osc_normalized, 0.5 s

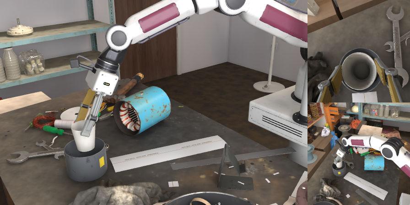R 290 755 158, 8 46 -88, 99 -17 0, 68. Camera -576 1066 610, 77 -50 -40, -56 -83 -4

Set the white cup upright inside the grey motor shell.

[-0.002, 0.001, -0.326, 0.000, 0.000, 0.000, 0.14]
